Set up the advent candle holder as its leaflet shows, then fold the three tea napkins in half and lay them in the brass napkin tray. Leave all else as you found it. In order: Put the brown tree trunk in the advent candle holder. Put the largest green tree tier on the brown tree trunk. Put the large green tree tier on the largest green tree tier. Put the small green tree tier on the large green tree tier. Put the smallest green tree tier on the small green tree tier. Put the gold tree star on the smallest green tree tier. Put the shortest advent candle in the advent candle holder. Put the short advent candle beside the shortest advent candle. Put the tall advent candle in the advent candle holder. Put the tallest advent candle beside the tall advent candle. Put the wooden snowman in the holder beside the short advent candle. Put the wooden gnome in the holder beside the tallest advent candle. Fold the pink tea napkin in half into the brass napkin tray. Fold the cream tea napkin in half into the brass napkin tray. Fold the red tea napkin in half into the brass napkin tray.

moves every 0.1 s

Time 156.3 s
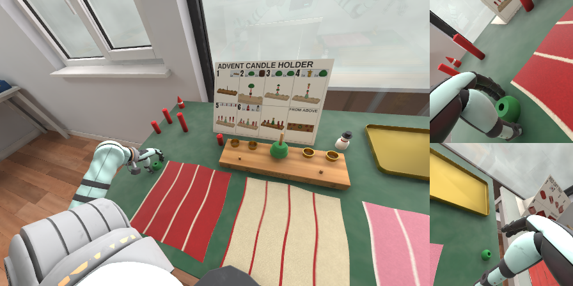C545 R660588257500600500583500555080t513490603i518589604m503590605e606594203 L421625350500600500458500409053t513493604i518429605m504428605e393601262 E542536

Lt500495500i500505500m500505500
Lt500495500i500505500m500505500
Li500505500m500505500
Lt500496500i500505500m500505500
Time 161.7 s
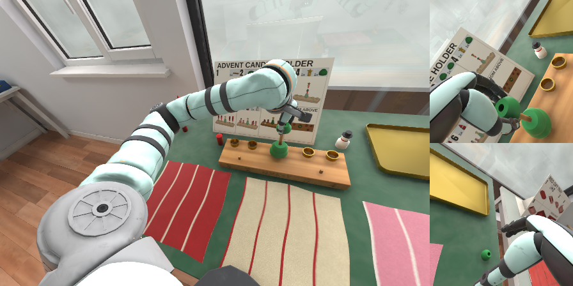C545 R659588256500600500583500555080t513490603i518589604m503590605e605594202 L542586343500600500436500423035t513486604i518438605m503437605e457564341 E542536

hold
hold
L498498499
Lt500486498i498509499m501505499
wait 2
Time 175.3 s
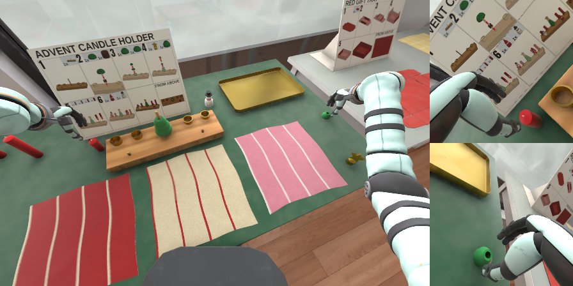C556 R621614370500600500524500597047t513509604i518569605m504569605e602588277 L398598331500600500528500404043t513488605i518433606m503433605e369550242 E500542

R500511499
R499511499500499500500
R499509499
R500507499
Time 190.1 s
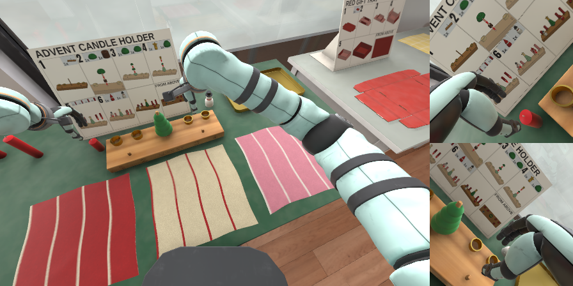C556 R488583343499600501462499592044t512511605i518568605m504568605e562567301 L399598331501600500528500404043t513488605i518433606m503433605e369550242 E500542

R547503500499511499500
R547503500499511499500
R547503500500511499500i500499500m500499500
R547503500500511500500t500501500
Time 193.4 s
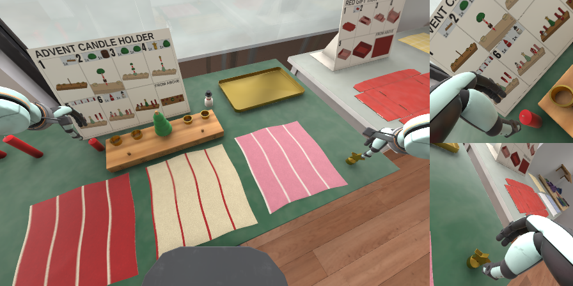C556 R620605316500600500567500574041t513512605i518566605m504566606e638546232 L398598331500600500528500404043t513488605i518433606m503433605e369550242 E500542

R500498498
hold
R500501498
R500503499
R500505499
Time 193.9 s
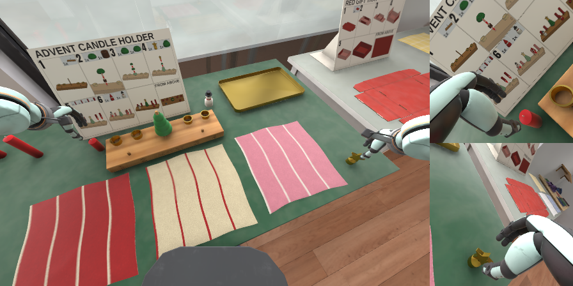C556 R620606316500600500567500574041t513512605i518566605m504566606e638547232 L398598331500600500528500404043t513488605i518433606m503433605e369550242 E500542

R500508499
R500511499
R500512498
R500513498500501500500
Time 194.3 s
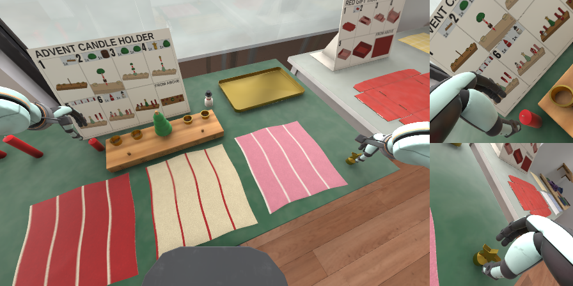C556 R620612316500600500567500574041t513512605i518566605m504566606e638551232 L398598331500600500528500404043t513488605i518433606m503433605e369550242 E500542

R500513499
R500513499
R500513498
R500511499
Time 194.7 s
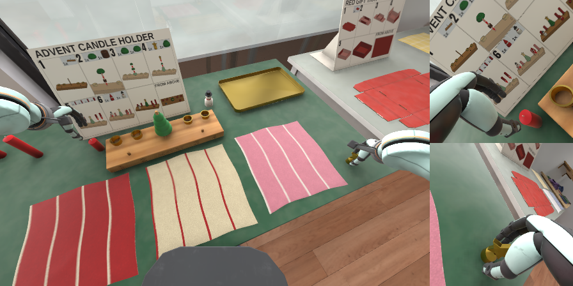C556 R620617316500600500567500574041t513512605i518566605m504566606e637557232 L398598331500600500528500404043t513488605i518433606m503433605e369550242 E500542

R499509499
R500506499
R500504499
hold
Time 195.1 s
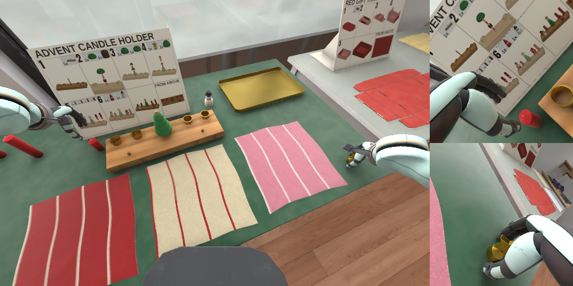C556 R620621316500600500567500574041t513512605i518566605m504566606e637560232 L398598331500600500528500404043t513488605i518433606m503433605e369550242 E500542

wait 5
R499499499
hold
hold
hold
Rt500505500i500495500m500495500
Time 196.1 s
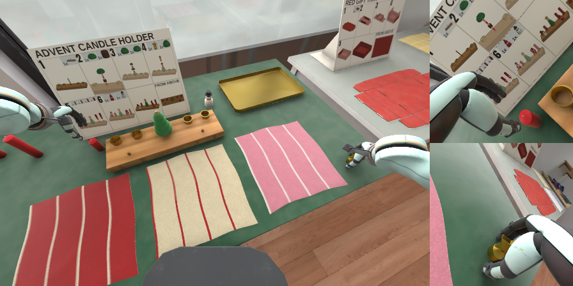C556 R620621316500600500567500574041t513512605i518566605m504566606e637561232 L398598331500600500528500404043t513488605i518433606m503433605e369550242 E500542

hold
Ri500495500m500495500
Rt500504500i500494500m500494500
Rt500504500i500494500m500494500
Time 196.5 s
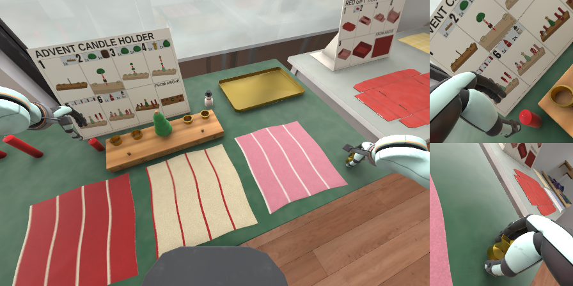C556 R620621316500600500567500574030t513517605i518560606m504560606e637561232 L398598331500600500528500404043t513488605i518433606m503433605e369550242 E500542

Rt500505500i500494500m500494500
Rt500505500i500494500m500494500
Rt500505500i500494500m500494500
Rt500505500i500494500m500494500
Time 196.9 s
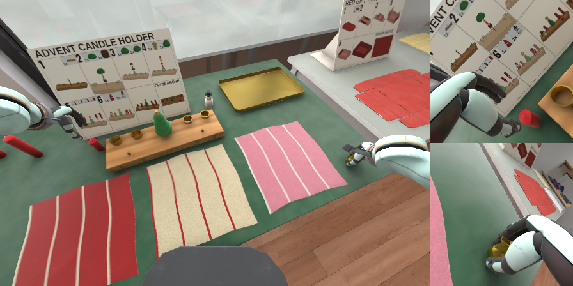C556 R620621316500600500567500574020t513521605i518554606m504554606e637561232 L398598331500600500528500404043t513488605i518433606m503433605e369550242 E500542

Rt500504499i500497499m500499499
Rt501511497i499494498m500498498
Rt501517494i499491496m500496497
Rt501517494i499490496m500494497
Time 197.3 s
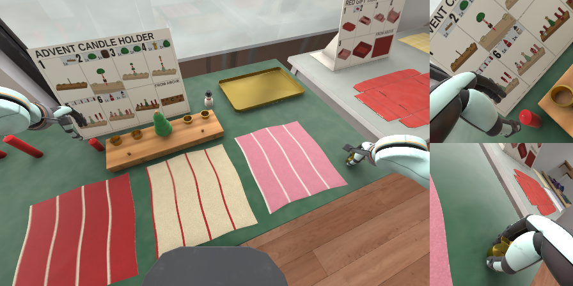C556 R620621316500600500567500574017t513523605i518552606m504553605e637561232 L398598331500600500528500404043t513488605i518433606m503433605e369550242 E500542

Rt501517495i499488496m500493498
hold
hold
R500496499
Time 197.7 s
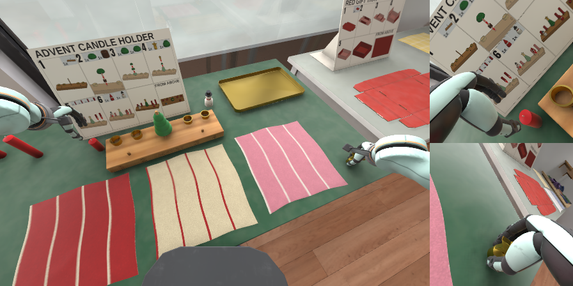C556 R620621316500600500567500574016t513523604i517551605m503553606e637561232 L398598331500600500528500404043t513488605i518433606m503433605e369550242 E500542

R500494499
R500491499
R500488499
R500480499
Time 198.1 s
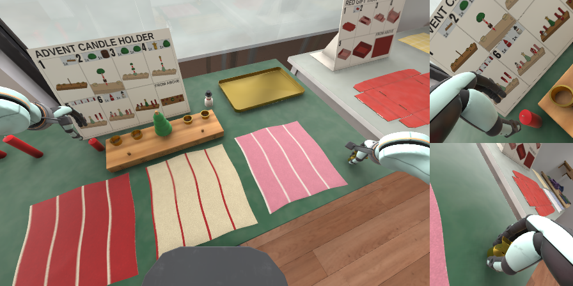C556 R620619316500600500567500574016t513523604i517551606m503552606e637558232 L398598331500600500528500404043t513488605i518433606m503433605e369550242 E500542

R499471499
R493464501500499501500
R485462504500497501500
R474470509500494500500
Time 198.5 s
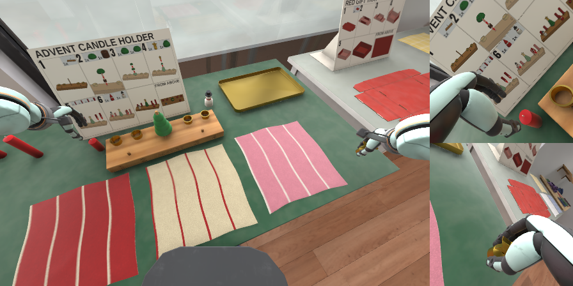C556 R616604317499600500566500575016t513523604i517551606m503552606e637547234 L398598331500600500528500404043t513488605i518433606m503433605e369550242 E500542

R465480513500490500500
R460487514500489500500
R459491514500489500500
R459491514500489501500
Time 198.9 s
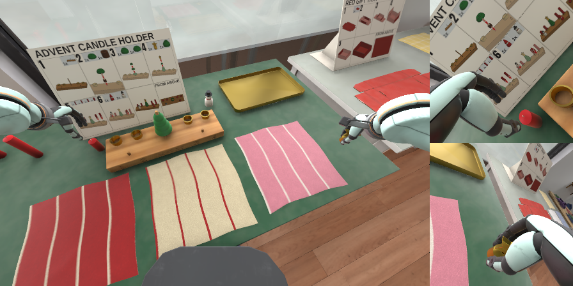C556 R602598322500600500555500583016t513523604i517551606m503552606e635555245 L398598331500600500528500404043t513488605i518433606m503433605e369550242 E500542

R458491514500489501500
R458491514500489500500
R458491514500489500500
R458491514501489501500e478518533
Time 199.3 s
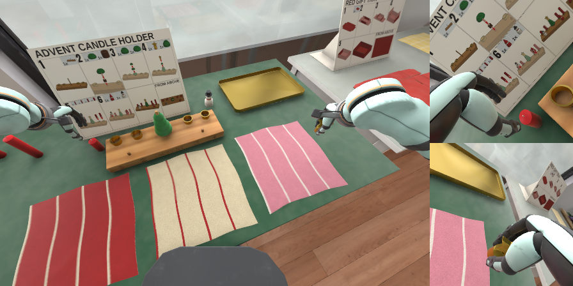C556 R581594330501600499538501592016t513523604i517551606m503552606e628562261 L398598331500600500528500404043t513488605i518433606m503433605e369550242 E500542

R458492513501489501500
R459492512500489501500
R458491512500489501500
R457491511501489500500
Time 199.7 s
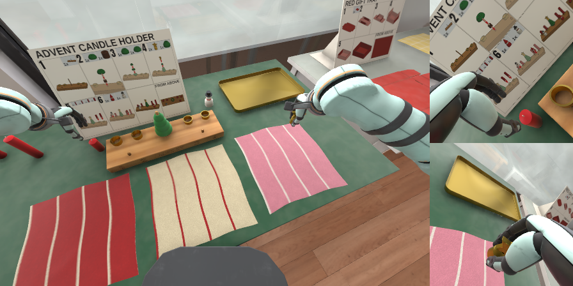C556 R564592336500600499524501597016t513523604i517551606m503552606e618567275 L398598331500600500528500404043t513488605i518433606m503433605e369551242 E500542

R458492510501489500500
R458492509500490501500
R457491508500490501500e468506524
R457492507501490501500
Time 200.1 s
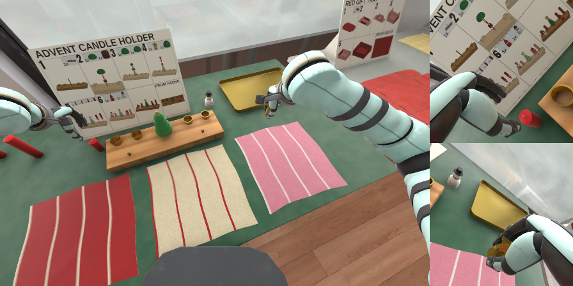C556 R545589341500600499508501600016t513523604i517551606m503552606e604568287 L398598331500600500528500404043t513488605i518433606m503433605e369551242 E500542

R457492506501491501500
R457492505501492501500
R457492504500492501500
R457493503500491500500
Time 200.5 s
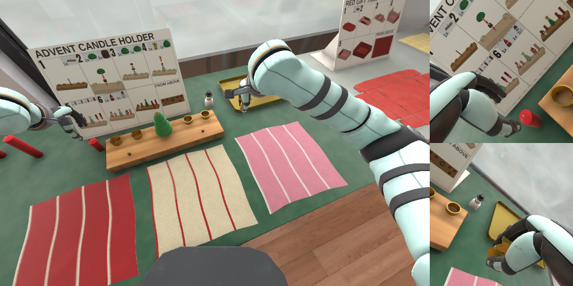C556 R525586344500600499494501600016t513523604i517551606m503552606e590567295 L398598331500600500528500404043t513488605i518433606m503433605e369550242 E500542

R456493502501491501500
R457493501501491501500e463501510
R457493501501491501500
R457493501501491501500
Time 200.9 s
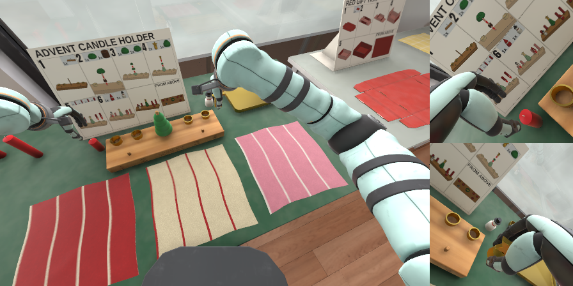C556 R502583346501600499479501598016t513523604i517551605m503552606e573566300 L399598330500600500528500404043t513488605i518433606m503433605e369550242 E500542

R457492501500491501500
R457493500500492501500
R457495500501492501500
R457497498501494501500
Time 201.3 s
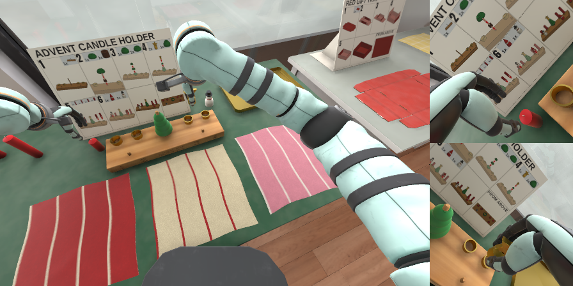C556 R482581346501600499466501594016t513523604i517551605m503552606e557562302 L399598330500600500528500404043t513488605i518433606m503433605e369550242 E500542

R459499496501497501500
R464501494
R471502494
R479502495
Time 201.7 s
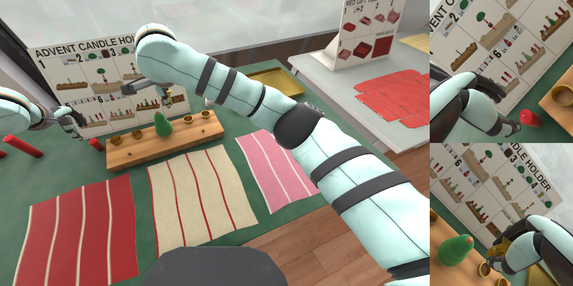C556 R466582345501600499463501593016t513523604i517551605m503552606e542559300 L399598330500600500528500404043t513488605i518433606m503433605e370550242 E500542

R486501497
R493500498
hold
hold
